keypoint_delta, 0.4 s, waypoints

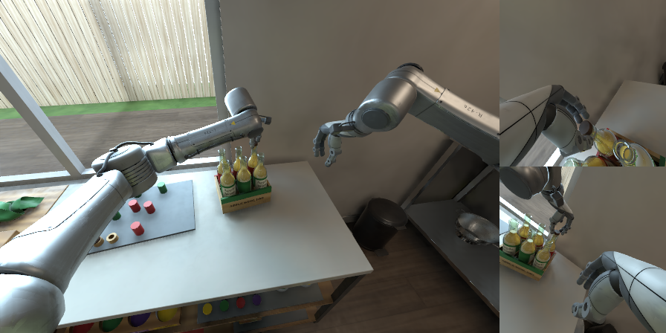R 225 356 460, -1 100 0, -17 0 99, 35, tips 14 25 134, 26 76 136, 7 77 135, -11 44 71. L 19 426 652, 1 100 4, -27 4 -96, 31, tips 15 -27 134, 27 -74 136, 7 -74 136, -11 -44 64. Base. Camera 1488, 0 65 76, 100 0 0

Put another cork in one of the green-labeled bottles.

R500500500500500496499500504t500500500m500501500r500500500 L499491500498500494502499508t499504500i499494500m499495500r500501507 B500500500
